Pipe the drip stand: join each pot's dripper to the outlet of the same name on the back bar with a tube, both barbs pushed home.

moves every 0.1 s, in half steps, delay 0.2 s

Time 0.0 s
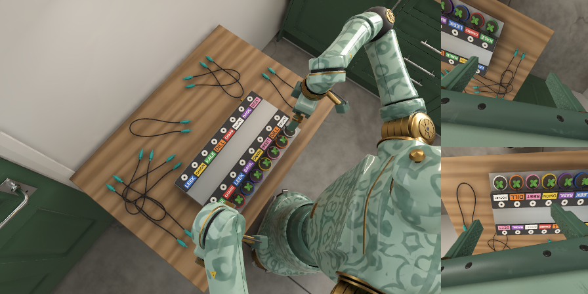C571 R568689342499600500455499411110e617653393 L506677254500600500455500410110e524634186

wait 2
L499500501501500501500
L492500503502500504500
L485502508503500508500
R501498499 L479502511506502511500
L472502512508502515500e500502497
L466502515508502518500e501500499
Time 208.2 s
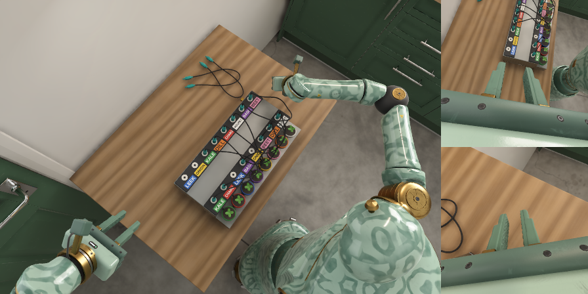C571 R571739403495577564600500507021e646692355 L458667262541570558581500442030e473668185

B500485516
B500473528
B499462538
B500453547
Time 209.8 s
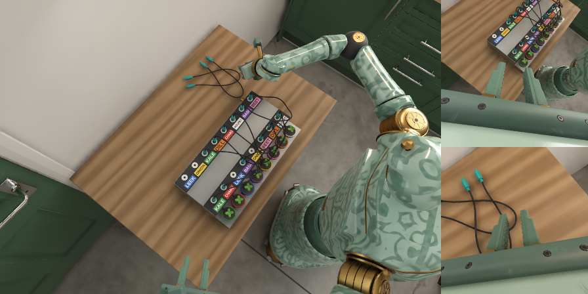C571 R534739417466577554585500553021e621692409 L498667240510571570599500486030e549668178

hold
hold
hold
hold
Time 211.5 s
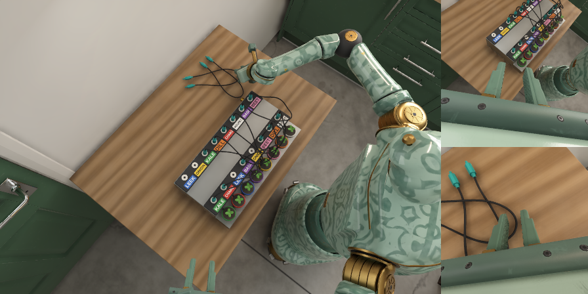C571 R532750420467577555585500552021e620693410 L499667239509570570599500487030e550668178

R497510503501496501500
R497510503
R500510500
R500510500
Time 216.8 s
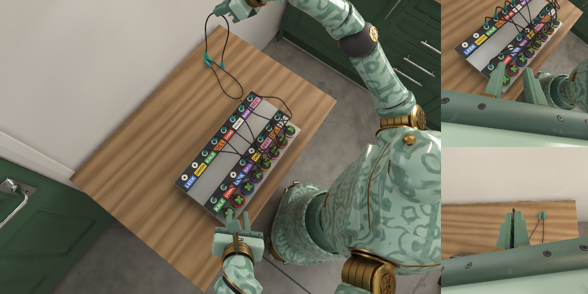C571 R507649393438573530543499590002e602649378 L521689268509571570599501487030e551678173

R526488387499488501500
R526488387500488500500
R528488386500488500500
R528488386499488501506
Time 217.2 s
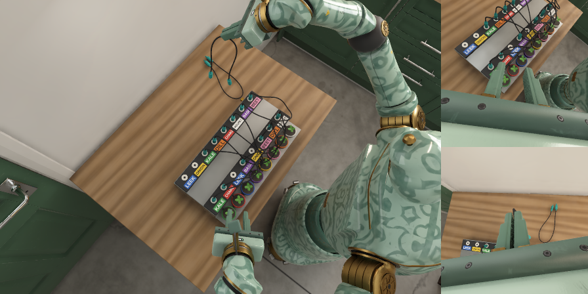C571 R512646370436573524535500594002e606645378 L521689268509571570599500487030e551678173

R529488387499488501500
R528486389500488500500
R526486387500488500500
R526488387500488500500
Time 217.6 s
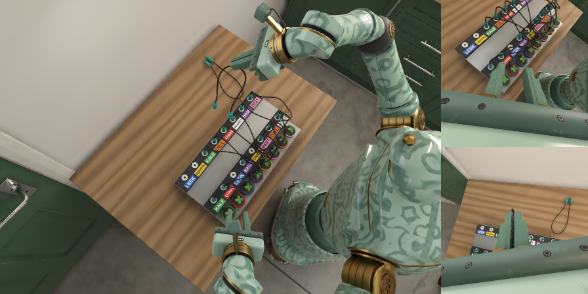C571 R517644346433572519527500596003e606641372 L521689268509571570599501487030e551678173

R526488387500488503500
R526490387500488503500
R526490387500488500500
R526492387500488500500
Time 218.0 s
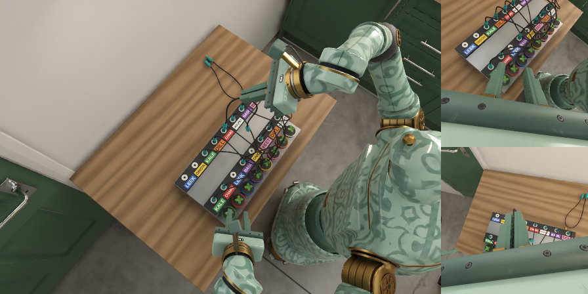C571 R522642323431571514519500598003e604637362 L521689268509571570599501487030e551678173

R525494389499490501500
R525496392499490501500
R524496402499490501500
R523496414500490503500
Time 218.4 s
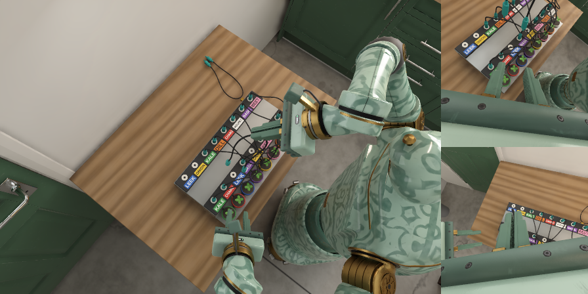C571 R527641299430571508512500599003e603634349 L521689268509571570599501487030e551678173

R518498432501492501500
R514498447500494500500
R509500464
R505498477499496501500
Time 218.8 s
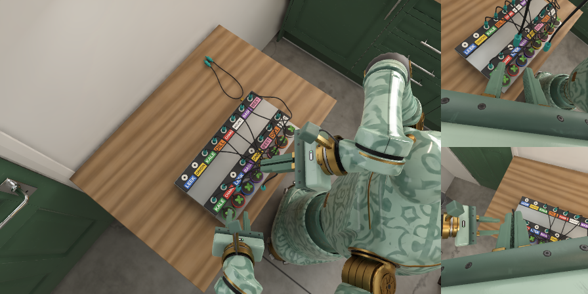C571 R531641284430571505506499600003e603633338 L521689268509571570599501487030e551678173

hold
R503498497
hold
hold
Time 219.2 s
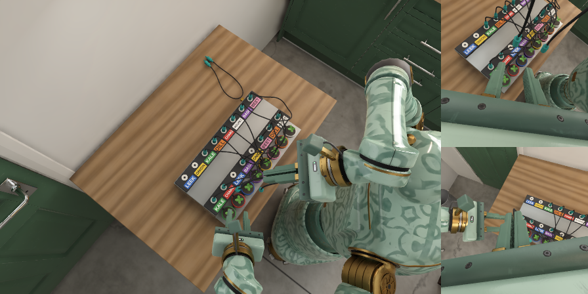C571 R531641281429571503504500600003e603633337 L521689268509571570599501487030e551678173

hold
hold
hold
hold
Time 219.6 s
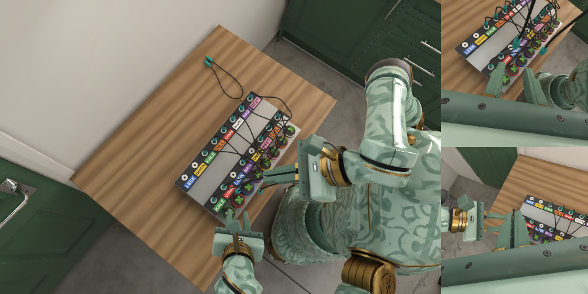C571 R531641281429571503504500600003e603633337 L521689268509571570599501487030e551678173

hold
hold
hold
hold
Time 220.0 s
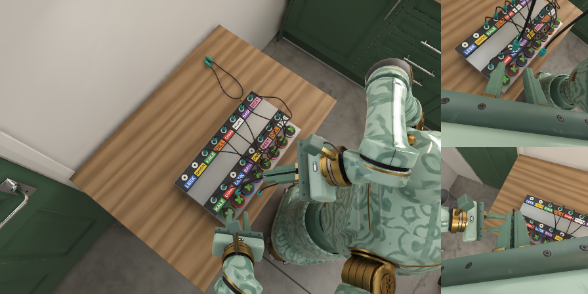C571 R531641281429571503504500600003e603633337 L521689268509571570599501487030e551678173

hold
hold
hold
hold
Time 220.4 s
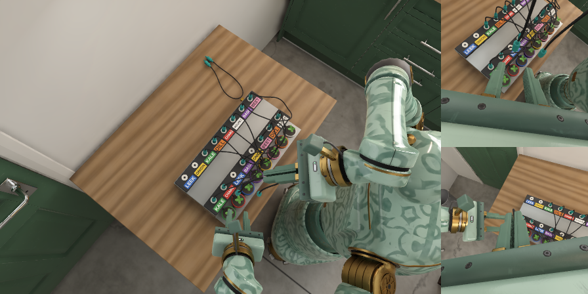C571 R531641281429571503504500600003e603633337 L521689268509571570599501487030e551678173

L502508513499500499500
L502516527
L503526544
L503528552
L506520552
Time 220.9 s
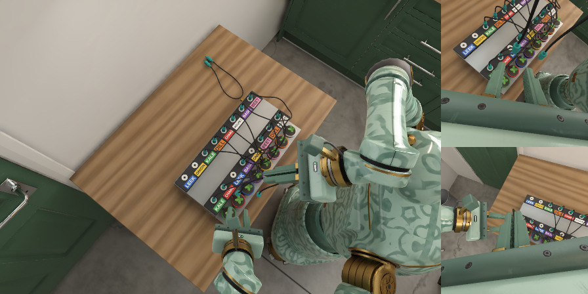C571 R531641281429571503504500600003e603633337 L522691271509571570599500487030e549678176

L507508548
L507502537501500499500
L505500524
L503498511
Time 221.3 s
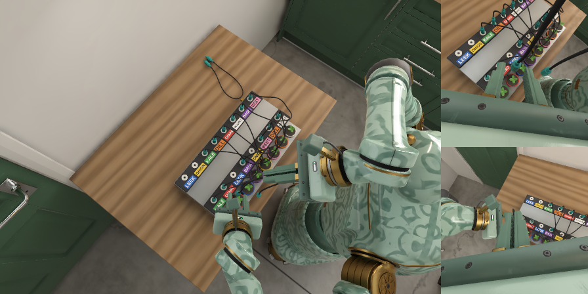C571 R531641281429571503504500600003e603633337 L523695282509571570599500487030e544677181

hold
hold
L500498500500500500470
Le503492500
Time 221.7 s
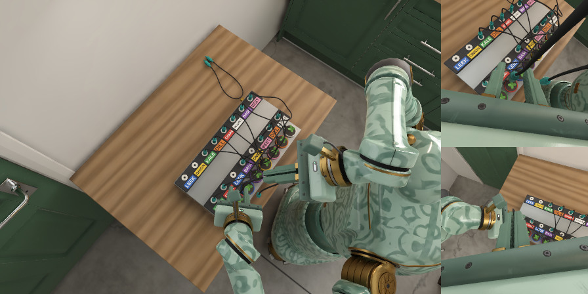C571 R531641281429571503504500600003e603633337 L523695284510571570599499487030e544676182

hold
hold
hold
hold
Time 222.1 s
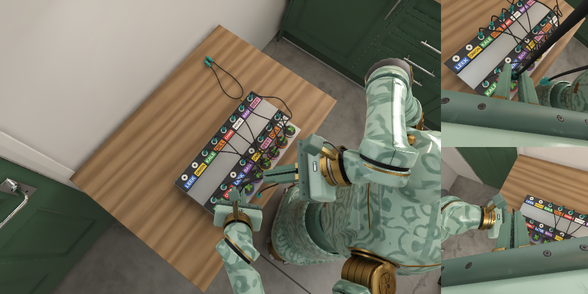C571 R531641281429571503504500600003e603633337 L523694284510571570599499487012e544675182

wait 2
L503498500
R503502500 L501486499
R507506501 L501468499
R513512501 L503440500
R517516502 L503418500
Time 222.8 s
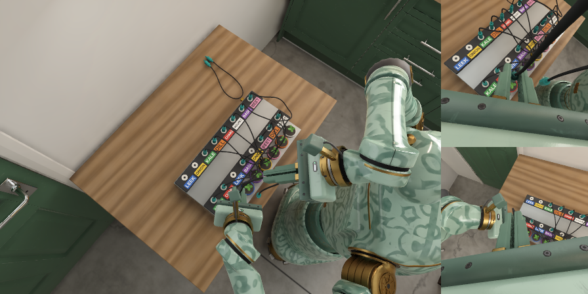C571 R531642281429571503504500600003e603633337 L523693284510571570599499487012e544674183

R518518501 L503402500
R518520501 L503396500
R518520501 L503392500
R518520501 L503394500e507440537
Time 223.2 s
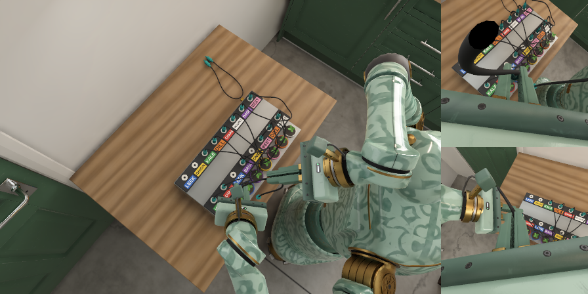C571 R534645281429570503504500600003e603633341 L523676283510571570599499487012e544667187

R514514500 L504394501
R510508498500500500528 L504394501
L501394501
L501396501500502500500
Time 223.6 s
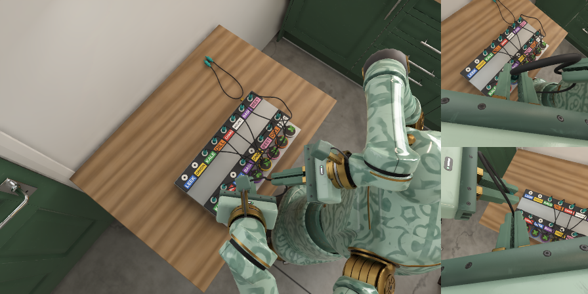C571 R537649281429571503504500600003e603633343 L523653283510571570599499487012e545655195

R501500501 L501400501
R504502501 L503410500
R508506500 L503432500
R516516498 L501456501
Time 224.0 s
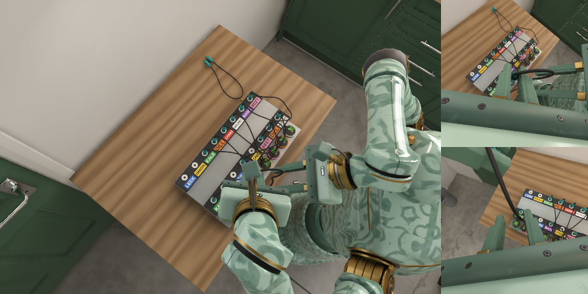C571 R538649281429571503504500600031e603633344 L523632283511571570599499486012e550643207

R524536498500502500500 L500478500
R530556498500504500500
R525574496500506500500e479520513
R518586495500508500500e470526505
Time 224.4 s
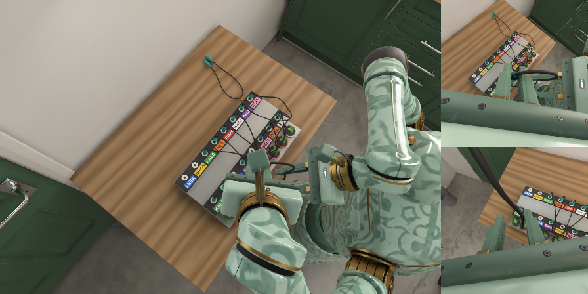C571 R541655281429571504505500600031e602634347 L523624283510571570599499486012e552639212

R511596494500512500500
R507600493500512500500
R505602491501512499500
R504600493501512499500
